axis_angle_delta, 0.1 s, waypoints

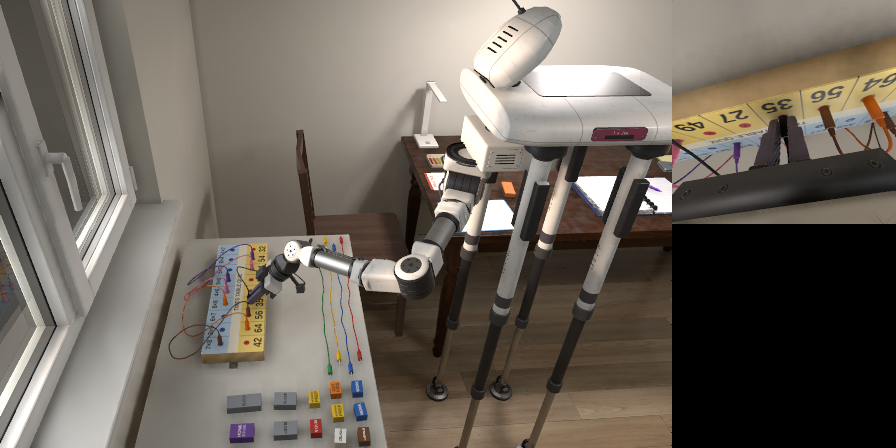R 864 74 820, 64 -1 -77, 2 100 0, 11. Base. Camera 735 1275 1907, -8 -82 -56, -100 8 2

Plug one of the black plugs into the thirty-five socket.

position: -0.1 0.1 0.0; rotation: 0.42 0.89 0.20 0.4; gripper: 2.6
base: 0.1 -0.1 0.1
